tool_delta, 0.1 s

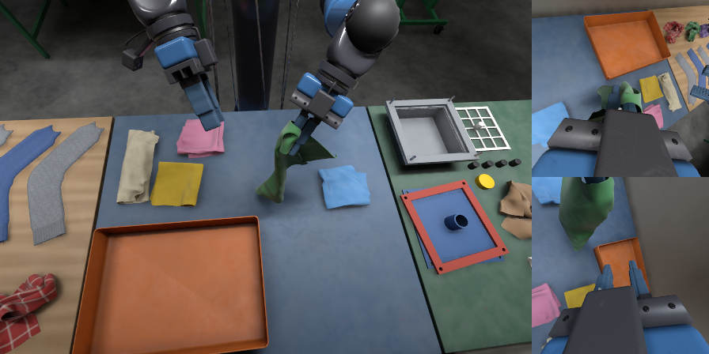R -73 350 254, 38 68 -62, -3 -66 -75, 31. L 70 394 231, -44 74 -51, -87 -21 45, 6. Base. Camera 704, 5 92 39, 100 -6 0

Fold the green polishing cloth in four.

R494496502500501501510 L505501487505494487498 B500500500
